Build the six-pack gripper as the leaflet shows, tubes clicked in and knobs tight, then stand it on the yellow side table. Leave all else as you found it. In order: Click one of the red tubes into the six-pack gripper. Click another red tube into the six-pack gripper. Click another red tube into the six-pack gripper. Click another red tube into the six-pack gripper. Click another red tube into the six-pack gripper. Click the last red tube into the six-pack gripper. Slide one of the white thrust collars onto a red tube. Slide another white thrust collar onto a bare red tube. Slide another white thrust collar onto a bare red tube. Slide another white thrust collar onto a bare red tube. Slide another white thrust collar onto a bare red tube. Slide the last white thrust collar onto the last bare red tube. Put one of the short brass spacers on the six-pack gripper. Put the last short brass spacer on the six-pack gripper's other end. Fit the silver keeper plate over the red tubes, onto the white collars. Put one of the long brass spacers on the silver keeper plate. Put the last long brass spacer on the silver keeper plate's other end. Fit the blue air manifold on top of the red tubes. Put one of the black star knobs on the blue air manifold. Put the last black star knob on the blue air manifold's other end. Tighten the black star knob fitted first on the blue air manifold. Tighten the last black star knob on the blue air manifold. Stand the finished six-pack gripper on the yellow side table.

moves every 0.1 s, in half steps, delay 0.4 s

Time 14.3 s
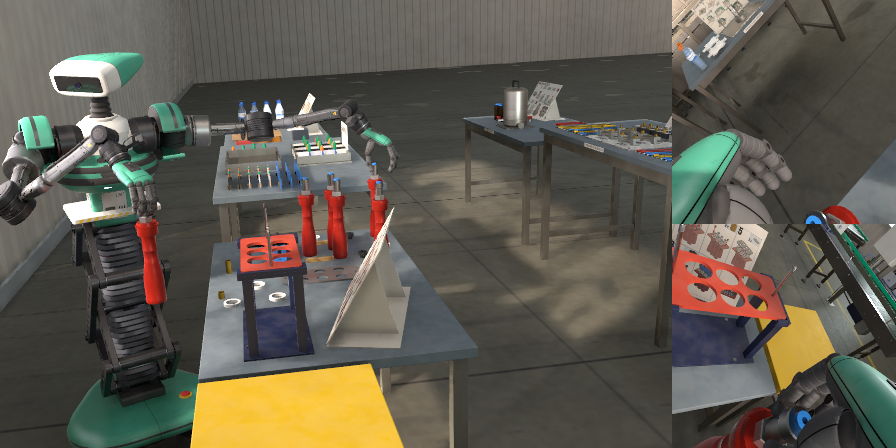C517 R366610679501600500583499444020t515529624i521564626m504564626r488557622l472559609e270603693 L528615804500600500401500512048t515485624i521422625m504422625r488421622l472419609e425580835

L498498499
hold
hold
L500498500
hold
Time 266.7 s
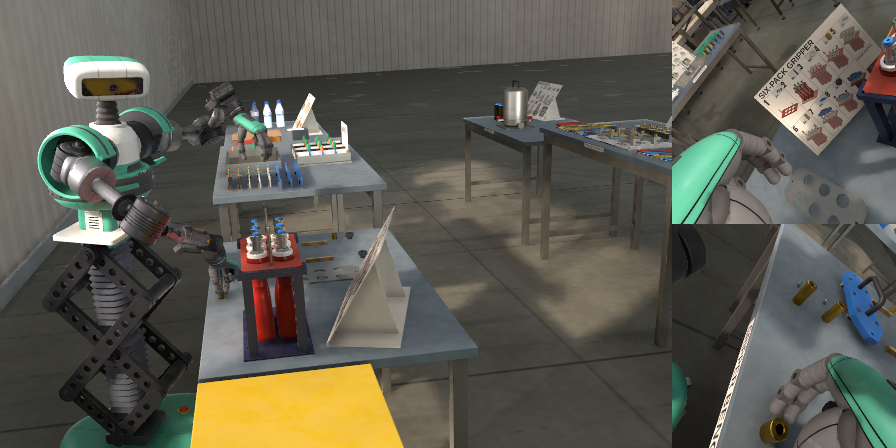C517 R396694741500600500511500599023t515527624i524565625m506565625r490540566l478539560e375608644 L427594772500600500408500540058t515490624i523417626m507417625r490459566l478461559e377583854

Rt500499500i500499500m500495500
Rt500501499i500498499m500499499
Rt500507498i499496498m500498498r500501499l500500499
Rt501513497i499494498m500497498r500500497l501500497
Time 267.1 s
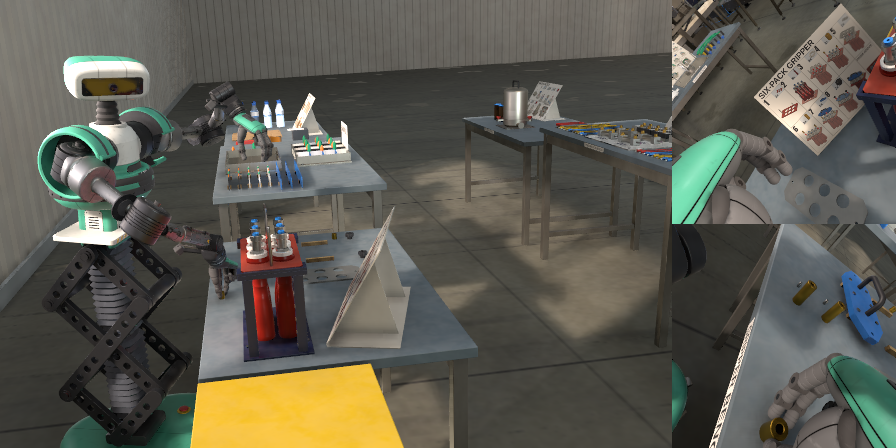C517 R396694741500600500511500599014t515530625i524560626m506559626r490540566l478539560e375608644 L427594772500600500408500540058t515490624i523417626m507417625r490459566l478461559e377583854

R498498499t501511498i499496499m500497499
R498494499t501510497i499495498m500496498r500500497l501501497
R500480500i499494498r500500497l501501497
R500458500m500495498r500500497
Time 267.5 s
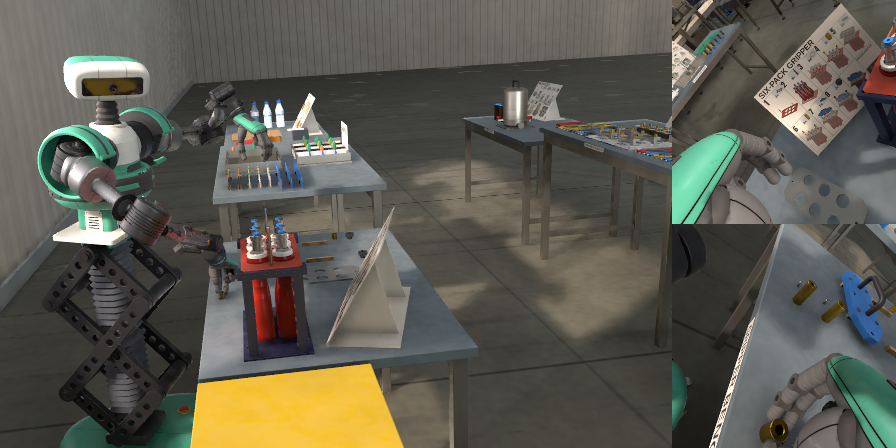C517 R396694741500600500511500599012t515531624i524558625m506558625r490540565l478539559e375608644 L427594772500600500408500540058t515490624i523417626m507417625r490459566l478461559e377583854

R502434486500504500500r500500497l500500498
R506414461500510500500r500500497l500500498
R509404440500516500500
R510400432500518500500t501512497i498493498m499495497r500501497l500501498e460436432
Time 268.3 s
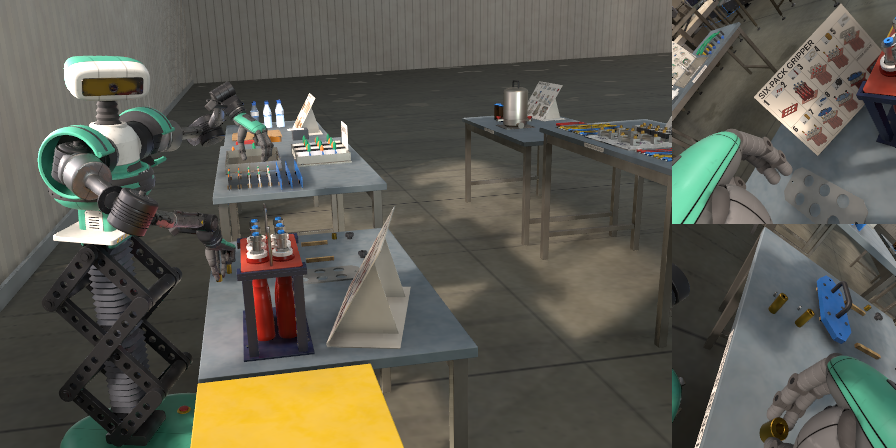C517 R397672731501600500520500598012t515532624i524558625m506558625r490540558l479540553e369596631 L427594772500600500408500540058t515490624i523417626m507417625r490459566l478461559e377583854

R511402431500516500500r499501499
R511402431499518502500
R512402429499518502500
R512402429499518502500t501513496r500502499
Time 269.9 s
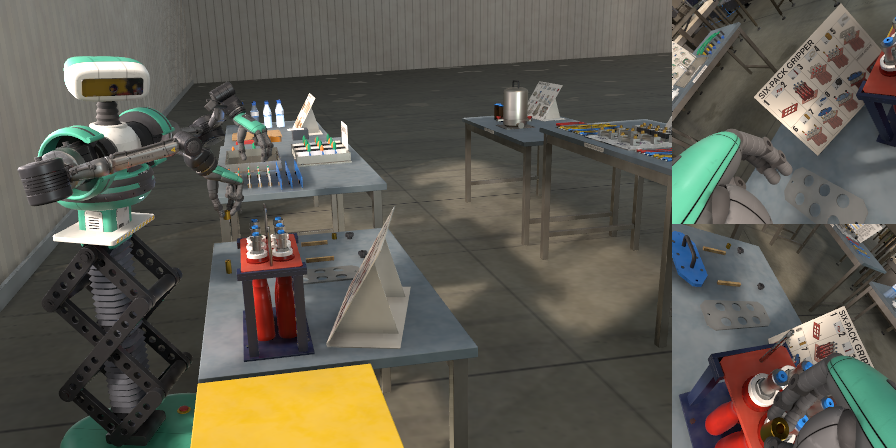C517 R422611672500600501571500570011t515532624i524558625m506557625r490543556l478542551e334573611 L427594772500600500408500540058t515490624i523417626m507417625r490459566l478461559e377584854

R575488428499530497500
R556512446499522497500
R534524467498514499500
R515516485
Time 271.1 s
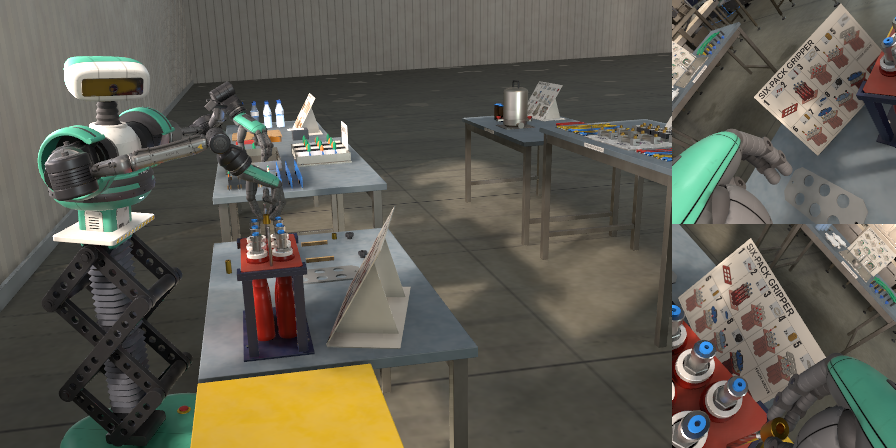C517 R450609646500600500591500540011t515532624i524558625m506557625r490543556l478542551e347572614 L427594772500600500408500540058t515490624i523417626m507417625r490459566l478461559e377584854

hold
hold
hold
R500520500
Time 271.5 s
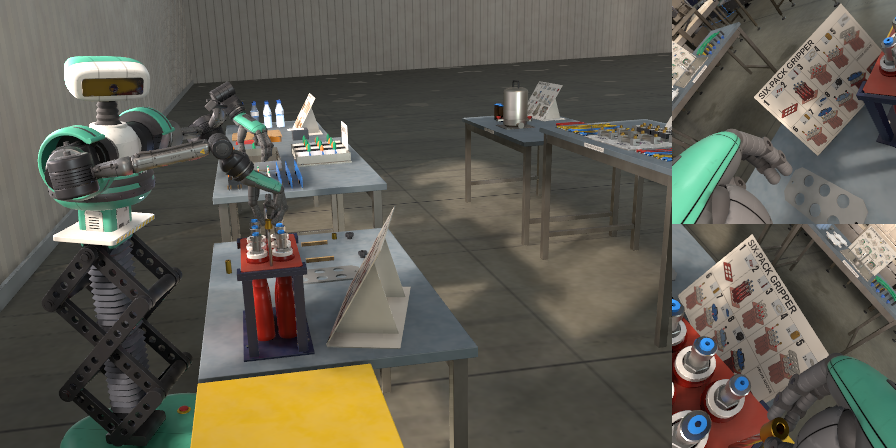C517 R450612646500600500591500540011t515532624i524558625m506557625r490543556l478542551e347572615 L427594772500600500408500540058t515490624i523417626m507417625r490459566l478461559e377584854

R500542500
R500564500
R500572500
R500574500
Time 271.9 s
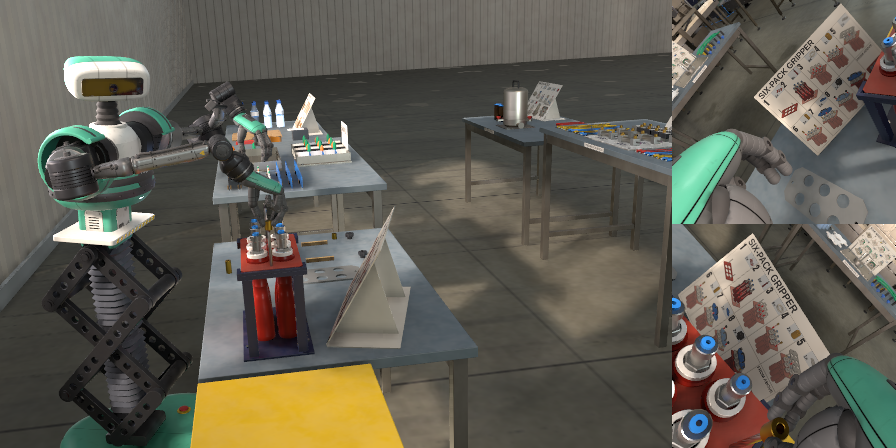C517 R450613646500600500591500540011t515532624i524558625m506557625r490543556l478542551e347572614 L427594772500600500408500540058t515490624i523417626m507417625r490459566l478461559e377584854

R500572500
R502560501
R502546501
R500524500501500498500
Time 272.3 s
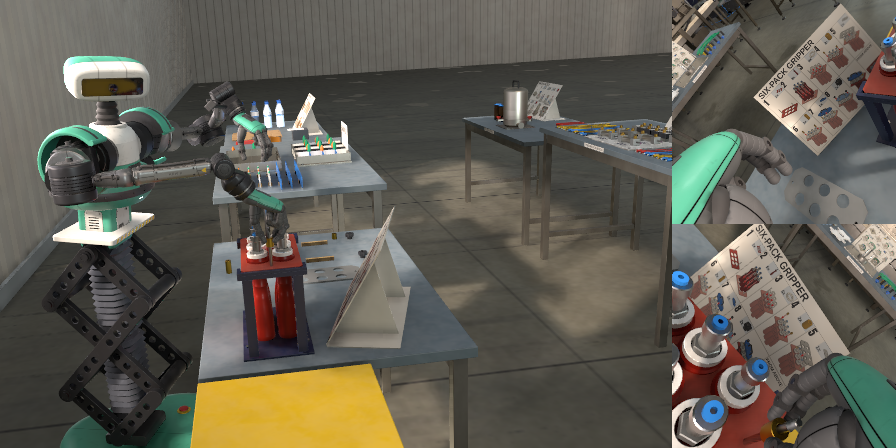C517 R450627646500600500591501540011t515532624i524558625m506557625r490543556l478542551e347576614 L427594772500600500408500540058t515490624i523417626m507417625r490459566l478461559e377584854

Rt500514496m500496499
hold
hold
Rt500507498i500496499m500498499
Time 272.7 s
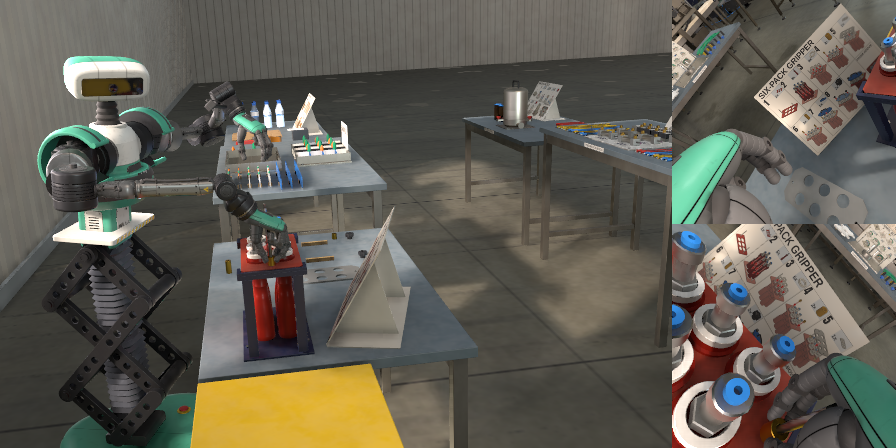C517 R450637646500600500591500540011t515532624i523558625m506557624r490543556l478542551e347579614 L427594772500600500408500540058t515490624i523417626m507417625r490459566l478461559e377584854

Rt501500500i500501500m500500499
Rt500499500m500501500
Rt500499500i499502500m500502500
Rt500498500i500502500m500503500
Rt500498500i500503500m500503500
R500500500t500491500i500510500m500510500r500498504l500499502
Rt500493500m500510500l501498505
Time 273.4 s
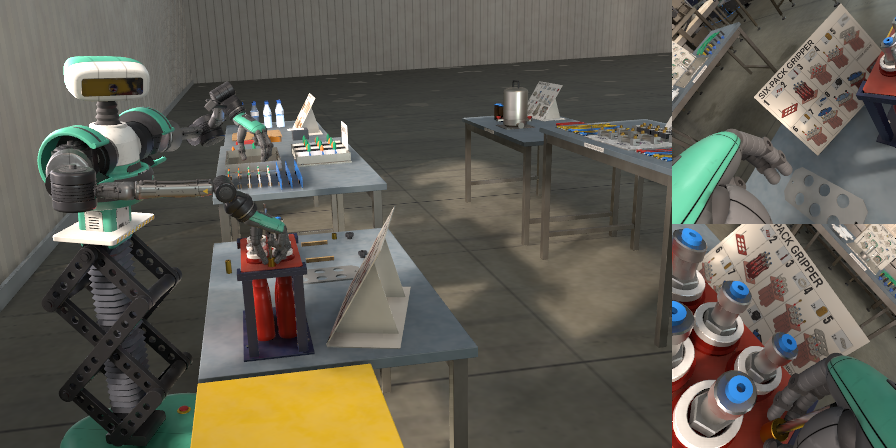C517 R450637646501600500591499540014t515530624i524559625m506558625r490543556l478542551e347579614 L427594772500600500408500540058t515490624i523417626m507417625r490459566l478461559e377584854

R500500500t500496500r500498507l500499504
Rr500500504
R500482500t500501500r500500504l500500502e500488500
R500448500r500500502
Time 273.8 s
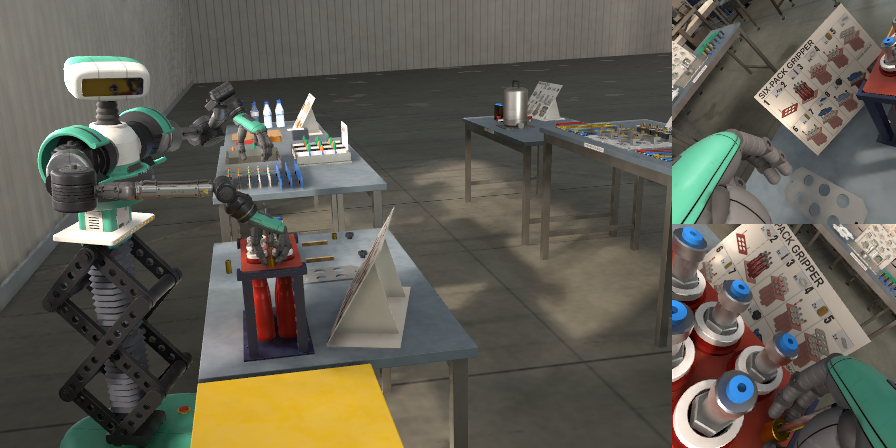C517 R450637646500600500591500540021t515527624i524563625m506562625r490543556l478541551e347579614 L427594772500600500408500540058t515490624i523417626m507417625r490459566l478461559e377584854

R500412500m501500501r500500502
R497392501r500500502l500500502
R499380502
R500378500r500499501e507464505
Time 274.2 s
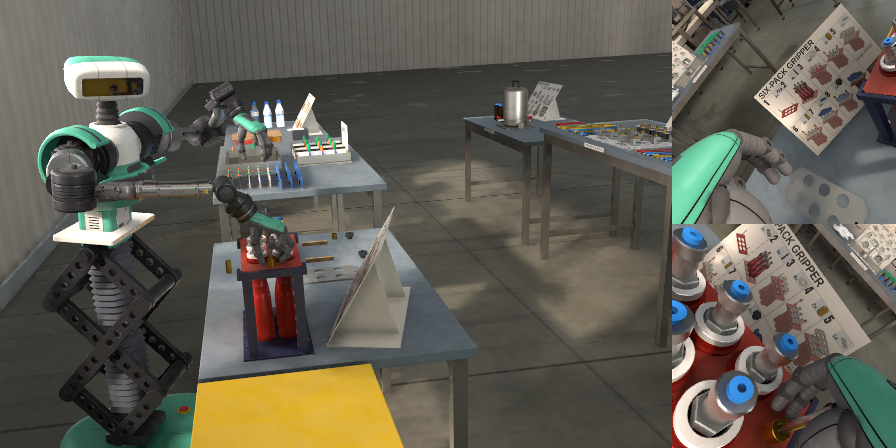C517 R450636646500600500591500540033t515523624i523570625m506570625r490541563l478540556e347579614 L427594772500600500408500540058t515490624i523417626m507417625r490459566l478461559e377584854

R500380500r500499501l501500501
R500378500
R499380502
R500378500l500499501
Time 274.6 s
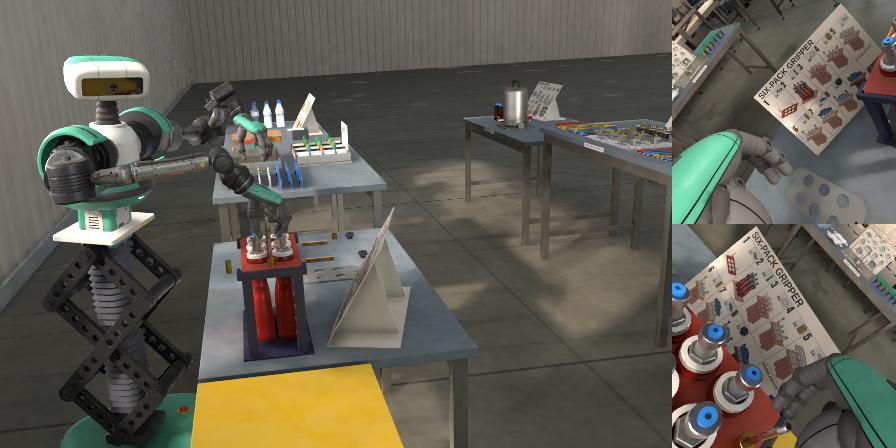C517 R450613646501600500592499540032t515523624i523570625m507570626r490541565l478540558e347572614 L427594772500600500408500540058t515490624i523417626m507417625r490459566l478461559e377583854

R500404500e517460516
R498448499e507474510
R498486499e501492503
hold
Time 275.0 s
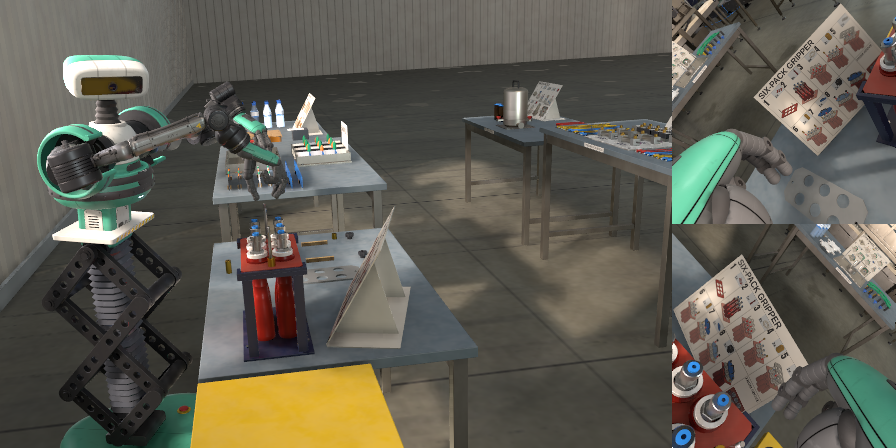C517 R450589646501600500591499540032t515523624i523570625m507570626r490540566l479540559e351565617 L427594772500600500408500540058t515490624i523417626m507417625r490459566l478461559e377583854

hold
R500504500 L500502500
R502512501e513534499 L502512501e506518496
R504530502499500502500e524572500 L502528501499500502500e511544494
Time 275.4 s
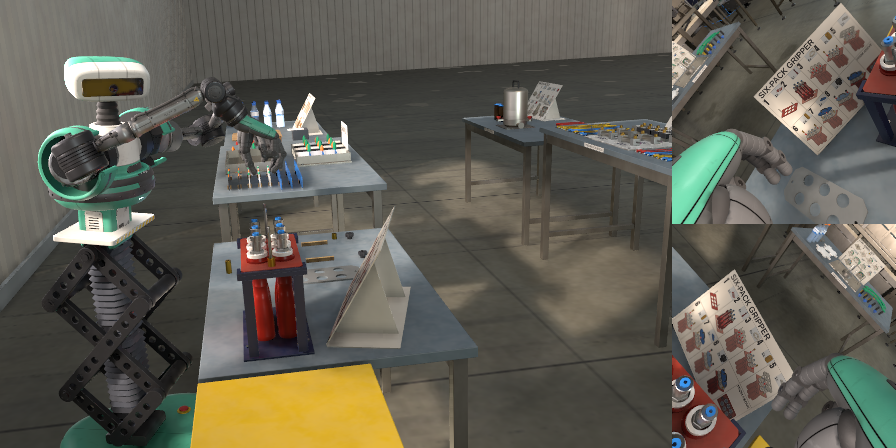C517 R450580646500600500591500540032t515523624i523570625m507570626r490540566l478539560e352562618 L427594773500600500408500540058t515490624i523417626m507417625r490459566l478461559e377583854

R504552500e531600498 L503548499e516566494
R505558498e529604500 L504556500e516572494
R502562496e527604499 L502560501e513572495
R498552499e526598501 L498554499e515570496
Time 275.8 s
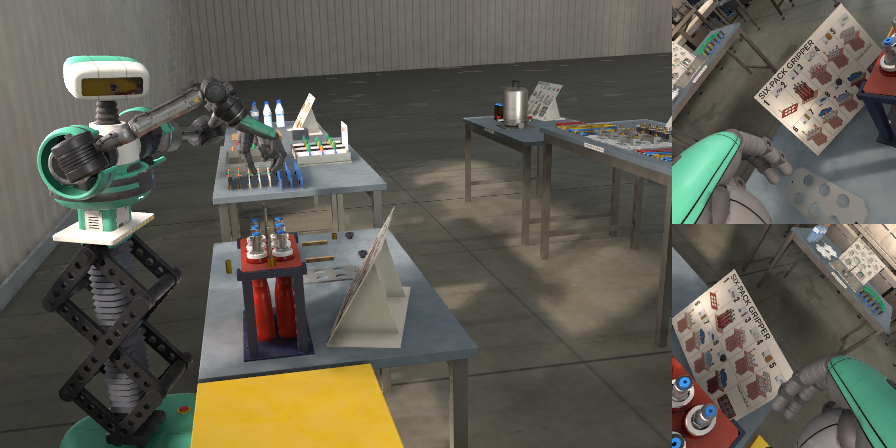C517 R450581646500600500591500540032t515523624i523570625m507570626r490540566l478539560e354568618 L427596773500600500408500540058t515490624i523417626m507417625r490459566l478461559e378587853

R496540500e529590504 L496544500e518564493
R495524502e534578508 L497528501e525558489
Re528554510 L497510501e519538491
R499498502
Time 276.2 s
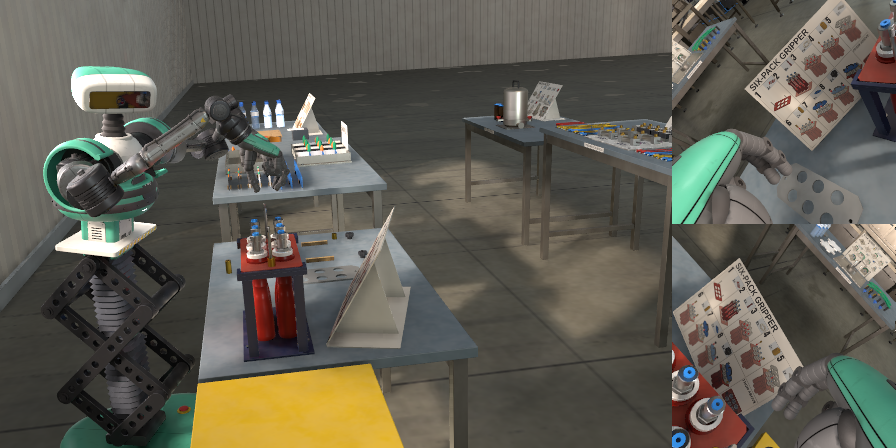C517 R451594646499600500591500540032t515523624i523570625m507570626r490540566l478539560e359589618 L428607772499600500408500540058t515490624i523417626m507417625r490459566l478461559e380601853

L497494501501500498500
R496498500
hold
hold
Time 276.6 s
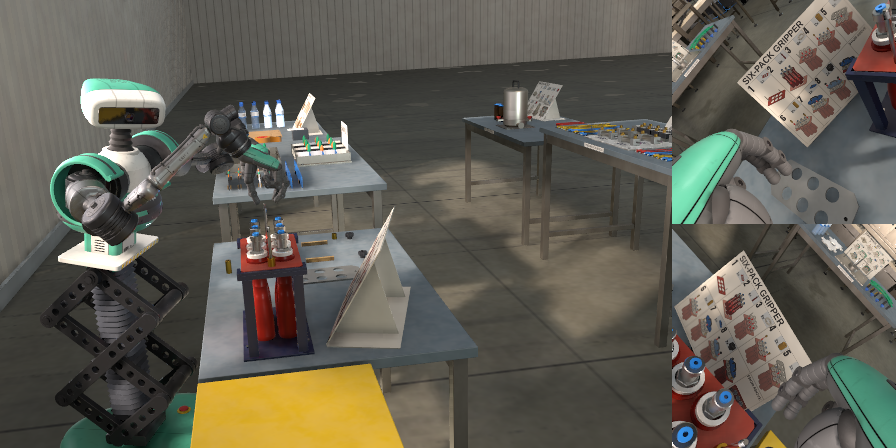C517 R451598646500600500591500540032t515523624i523570625m507570626r490540566l478539560e364600619 L428612772500600500408500540058t515490624i523417626m507417625r490459566l478461559e384609851

L521522536500486500500t500495500i500505500m500505500
L539542574499474502500i500510500
L550554599499466502500t500495500i500506500m500505500
L550554599500464500500t500496500i500505500m500505500
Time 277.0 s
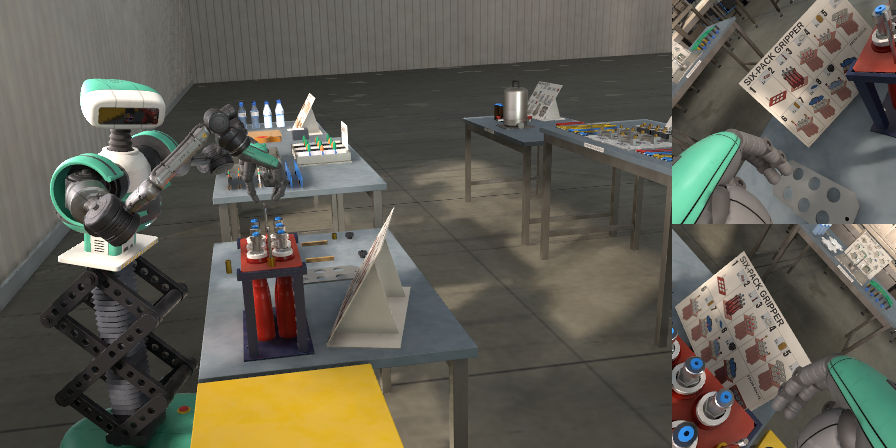C517 R450597646500600500591500540032t515523624i523570625m507570626r490540566l478539560e364599619 L427612773500600500408500540058t515490624i523417626m507417625r490459566l478461559e383609851

L549554596501464498500t500496500i500503500m500505500
L550554594501464498500t500496500
L552552595500464500500t500499500m500501500
L551552597500464500500t501495499i500503499m500503499r500500499l501500499
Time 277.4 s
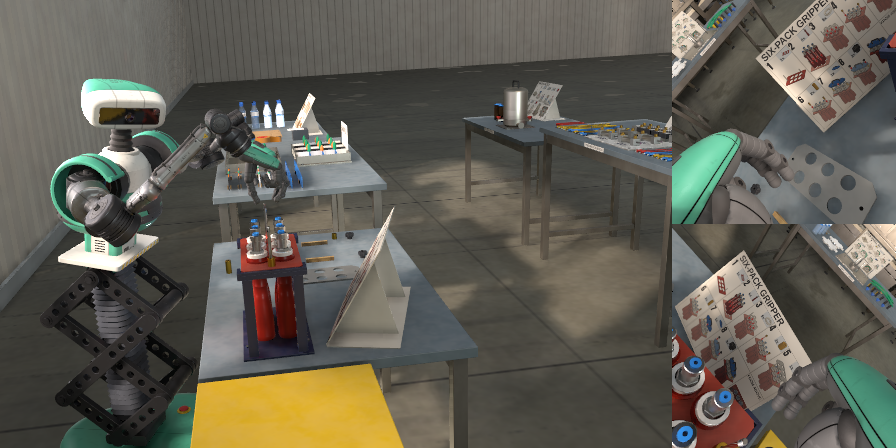C517 R450597646499600500591500541032t515523624i523570625m507570626r490540566l478539560e364599619 L435620787499600500403499524047t515485624i523424626m507422625r490459566l478461559e366600861

L551554597500466500500t500498500i501500500m500501500r500501500l501500500
L551554597501466498500i500499500
L550554594501464498500r500500501l500500501
R500500500 L550554594501464498500
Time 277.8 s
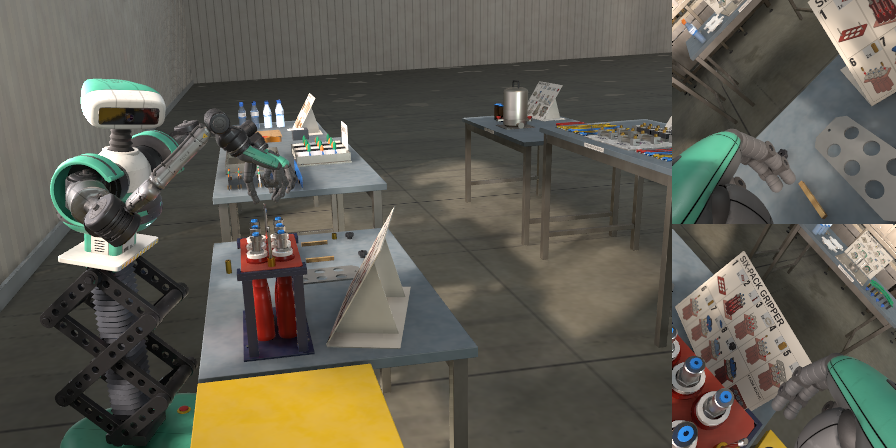C517 R450598646500600500591500541032t515523624i523570625m507570626r490540566l478539560e364599619 L445630805499600500400499499040t515482624i523427626m506426625r490459566l478461559e357586862

L550554594500464500500
L552554595502466501500
L552556595502466501500
L552556595503464499500
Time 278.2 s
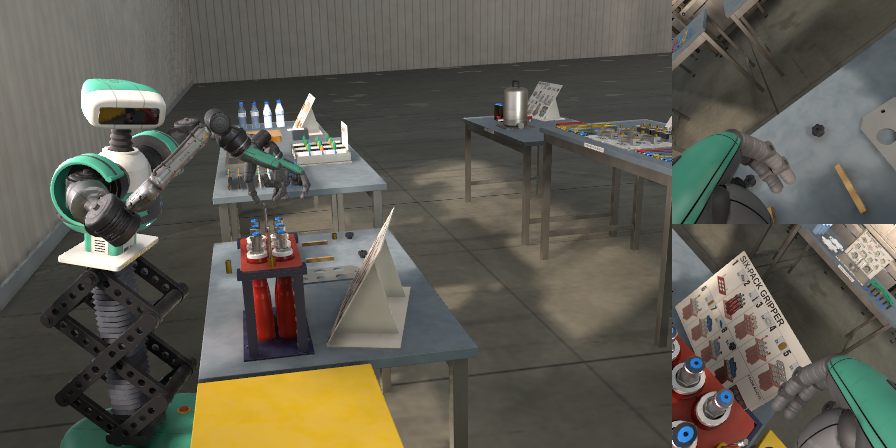C517 R450597646499600500591500541032t515523624i523570625m507570626r490540566l478539560e364600619 L455641824500600500403499476038t515480624i523427626m507427625r490460566l479461559e358588862

L553554593501464498500
L553552593501464498500e545568476
L551552592503466499500e549566469
L554552591503466499500e557564460
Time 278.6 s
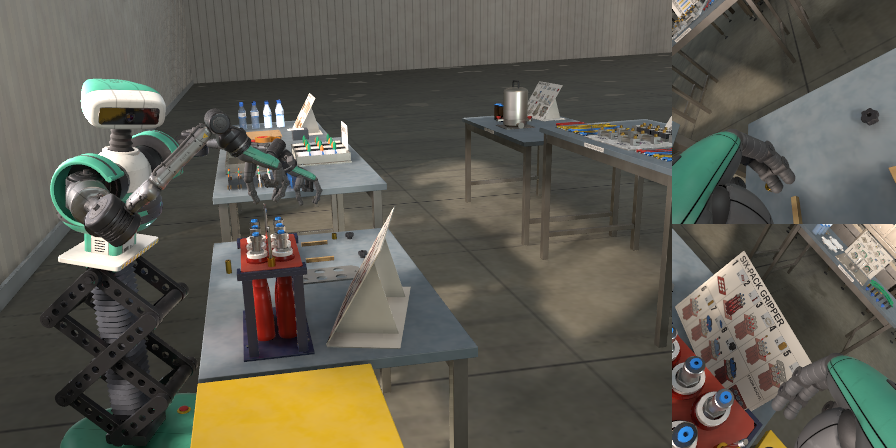C517 R450598646499600500591500541032t515523624i523570625m507570626r490540566l478539560e364600619 L465651844499600499411499454038t515480624i523427626m507427625r490460567l479461560e364601861

L552556591503466499500e567560451
L552558586503466499500
L538562563503474499500
L523564536503484499500
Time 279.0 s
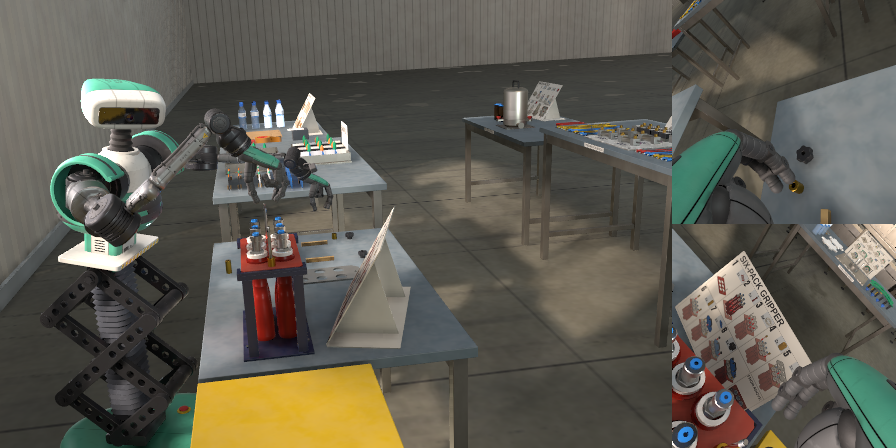C517 R450597646500600500591500541032t515523624i523570625m507570626r490540566l478539560e364599619 L475661863499600500425499434038t515480624i523427626m507427625r490460567l479461560e373614856

L511544516
L505518502
hold
hold
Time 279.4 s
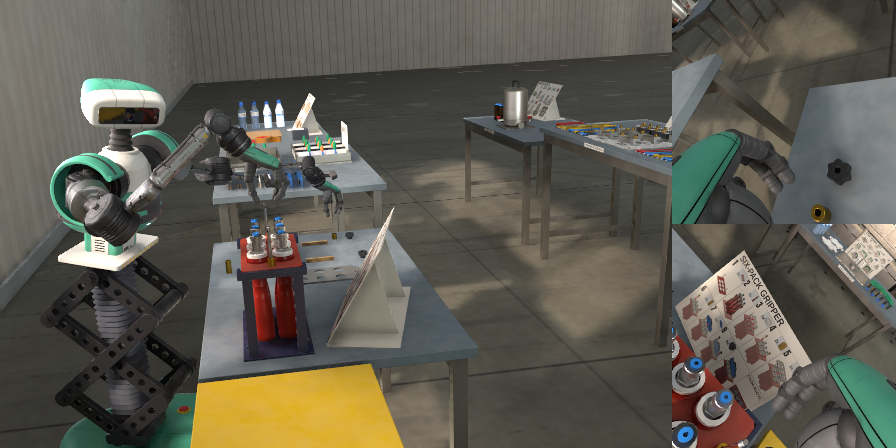C517 R450598646499600500591500541032t515523624i523570625m507570626r490540566l478539560e364599619 L483674879499600499440499420038t515480624i523427626m507427625r490460567l479461560e385622846

hold
hold
L493542501
L488580503498500499500
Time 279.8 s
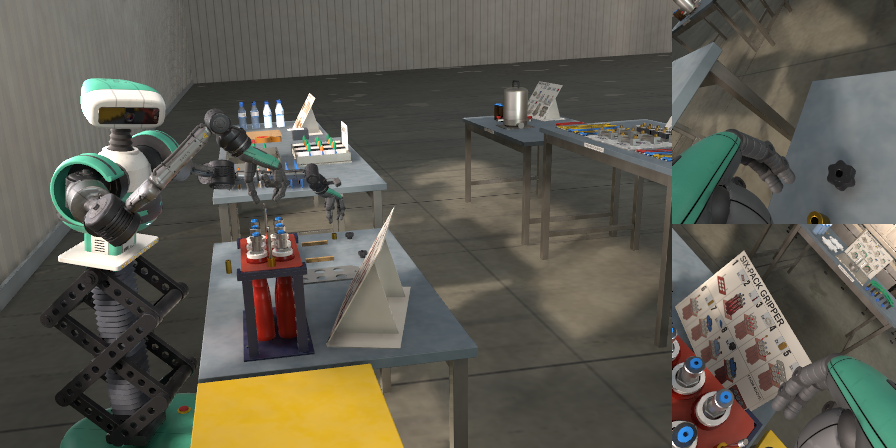C517 R450598646499600500591500541032t515523624i523570625m507570626r490540566l478539560e364599619 L484678880499600500441500419038t515480624i523427626m507427625r490460567l479461560e386623845

L488588503
L497560503
L500530500
hold
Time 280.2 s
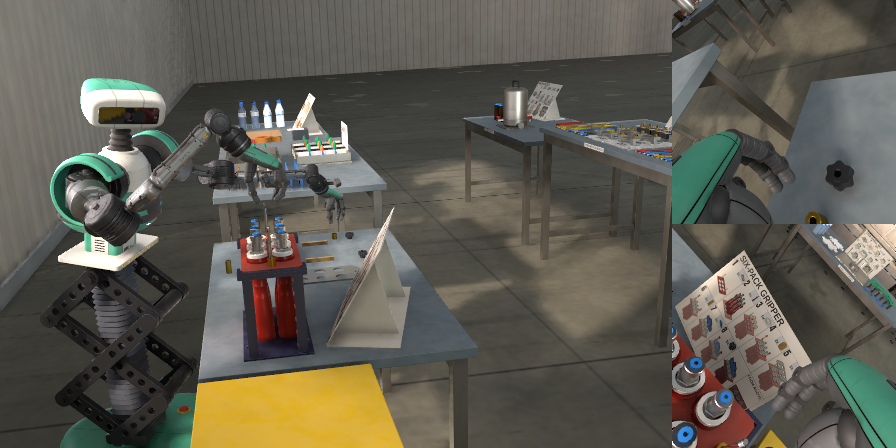C517 R450598646499600500591500541032t515523624i523570625m507570626r490540566l478539560e364599619 L484683880499600500441500419038t515480624i523427626m507427625r490460567l479461560e386625843

hold
hold
L499500502
Lt500495500i500505500m500505500
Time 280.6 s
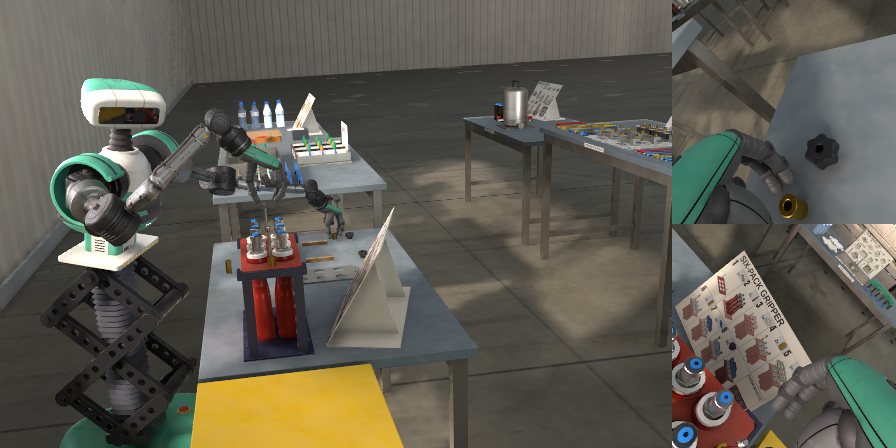C517 R450598646499600500591500541032t515523624i523570625m507570626r490540566l478539560e364599619 L483694880500600499441499419038t515480624i523427626m507427625r490460567l479461560e387628841

L499500502
L499498502t500495500i500505500m500505500
Lt500496500i500506500m500505500
Lt500496500i500505500m500505500
Lt500496500i500506500m500505500
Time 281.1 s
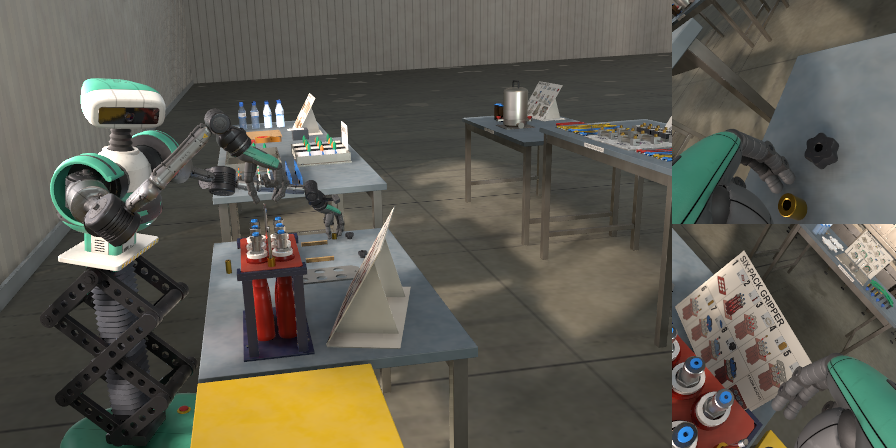C517 R450598646499600500591500541032t515523624i523570625m507570626r490540566l478539560e364599619 L483694881500600500441500419036t515479624i523427626m506428625r490460567l479461560e387628841

Lt500496500i500506500m500505500
Lt500496500i500506500m500505500
Lt500496500i500506500m500505500
Lt500500499i500501500m500505500
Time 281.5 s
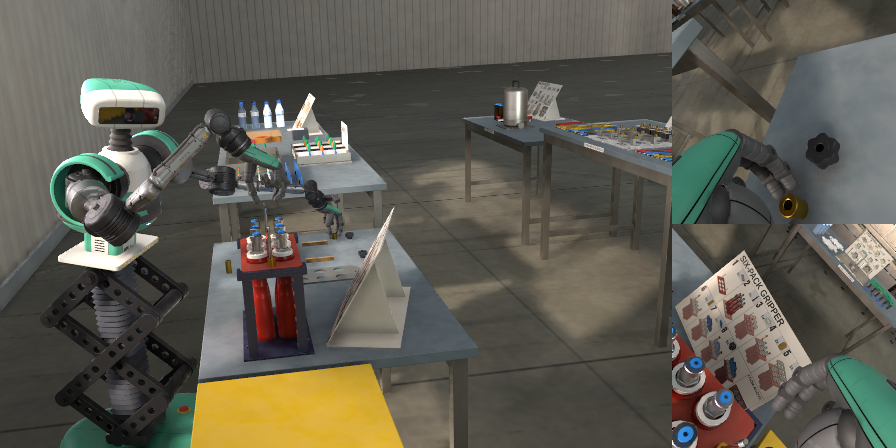C517 R450598646499600500591500541032t515523624i523570625m507570626r490540566l478539560e364599619 L483694881500600500441500419023t515473624i523435626m506435625r490460567l479461560e387628841

Lm500505500
Lt500494499i499504499m500502499r500500499
Lt501488498i499507498m500502498r500500497l500500498
Li499506498l501500497
